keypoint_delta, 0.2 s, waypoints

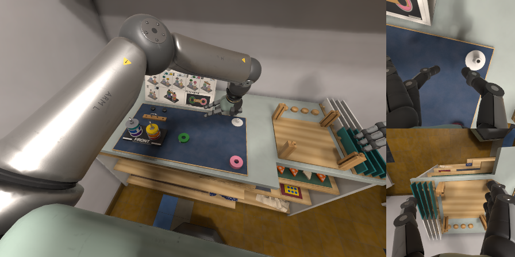R 575 356 232, 0 100 0, -98 0 20, 126, tips 0 -75 145, 23 74 147, 0 74 147, -23 74 147. L 161 505 516, 2 94 34, 100 0 -7, 40, tips 0 30 145, 23 -103 129, 0 -28 146, -23 -103 129. Base. Head 12 50. Camera 595, 0 77 64, 100 0 0

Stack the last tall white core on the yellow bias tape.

R499500501 L561518512519499485515500510t500500500i500501500m500500500r500501501 B500501500 E500500
